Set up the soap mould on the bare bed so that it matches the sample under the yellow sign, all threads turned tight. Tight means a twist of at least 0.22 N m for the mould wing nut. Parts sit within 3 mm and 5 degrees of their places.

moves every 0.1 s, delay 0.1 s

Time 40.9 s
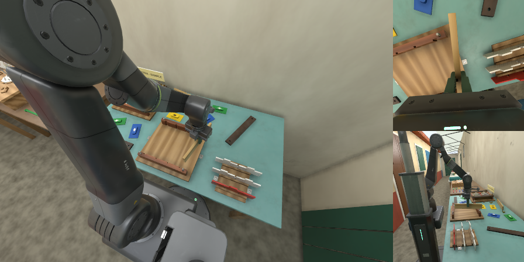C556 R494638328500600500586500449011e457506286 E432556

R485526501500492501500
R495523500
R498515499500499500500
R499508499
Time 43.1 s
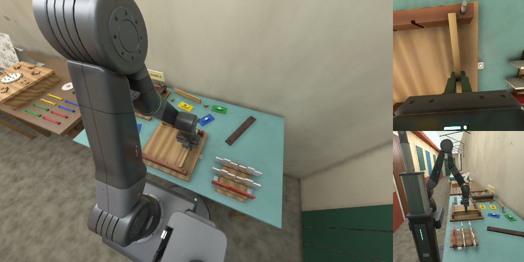C556 R486660329499600500593501464011e460515304 E432556

R499506499500500500513
R499502499
hold
hold
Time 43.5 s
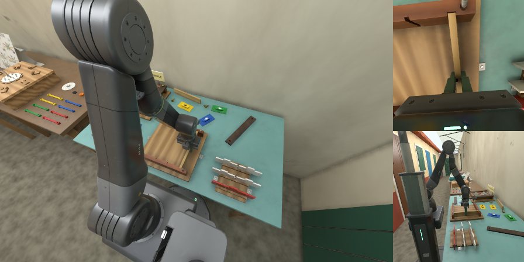C556 R485663328499600500593501464023e461517307 E432556

hold
hold
R500491499
R499482501
R498474508500497499500
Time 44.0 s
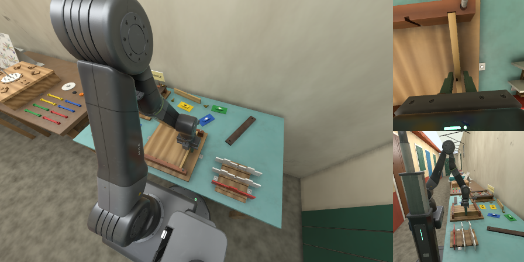C556 R486661328499600500593501464024e461516306 E432556

R497471519500494499507
R496478537500489500500
R495488551500485500500
R495495558499482498500
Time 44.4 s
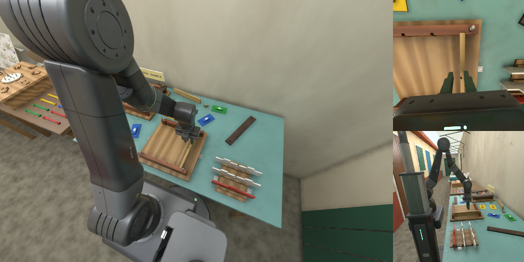C556 R485650338500600500596500473026e456512300 E432556

R495498558499480496500
R494500558500478495500
R495501558501476495500
R495501559502475495500
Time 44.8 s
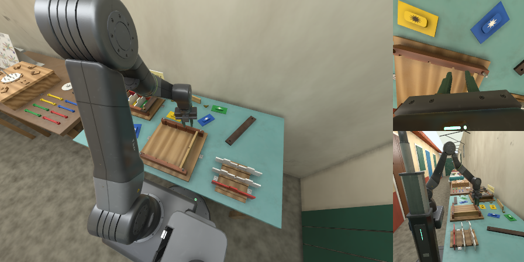C556 R482649363505600499600495504031e453519312 E432556

R495501559502475494500
R495501559503475494500
R496501559503475495500
R496501559504476495500
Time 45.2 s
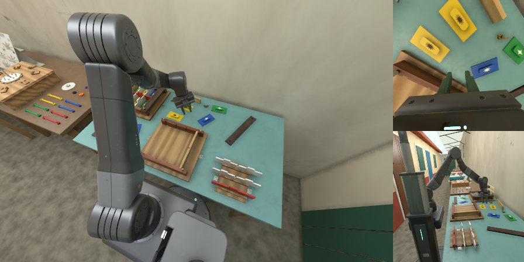C556 R480650390513599505590486541031e450528324 E432556

R495501560504476496500
R494501560504478497500
R495502559504480497500
R495504553503483498500
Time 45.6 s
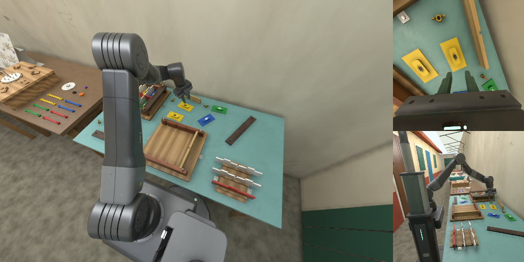C556 R478651417515598514569479569031e448540335 E432556

R495505547501486500500
R496508538501490500500
R497510527501493500500
R498510514
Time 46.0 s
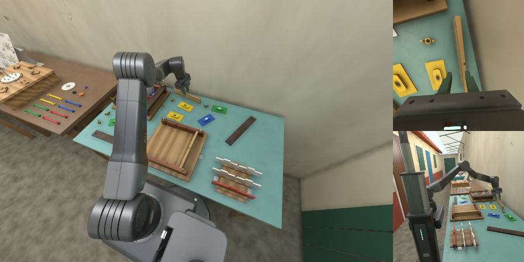C556 R476654438513597519552477582031e447556345 E432556

R499508504501499500500
R500506499
R500503499
hold
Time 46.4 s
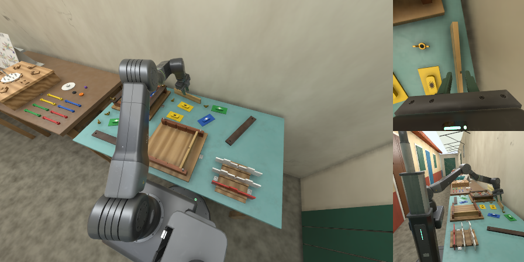C556 R475658442512597520549477584031e447562348 E432556

hold
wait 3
R501499499
hold
hold
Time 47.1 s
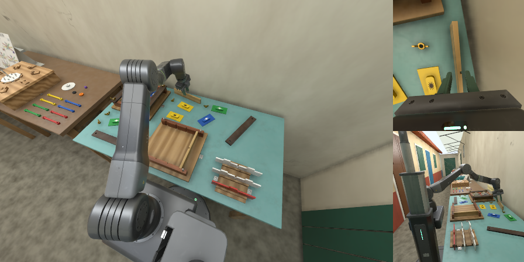C556 R475658442512597520550476584031e447562348 E432556

hold
R501504500
R503510501
R503516502
R502518503
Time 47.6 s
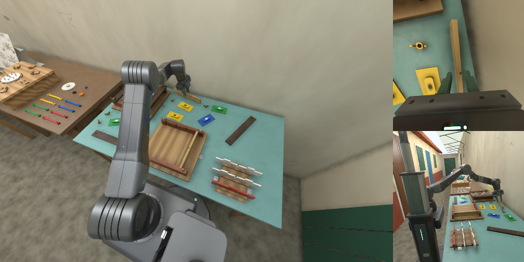C556 R476660442512597520550476584031e448564349 E432556

R501513502
R501507500500500500469
hold
hold
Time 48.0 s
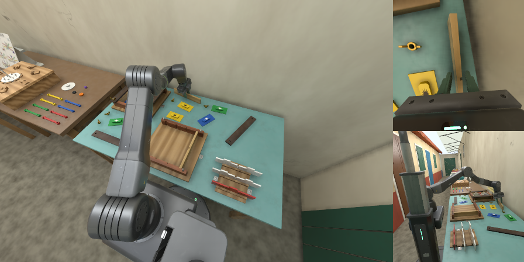C556 R477666443512597520550477584031e448569351 E432556

hold
hold
hold
R500498499
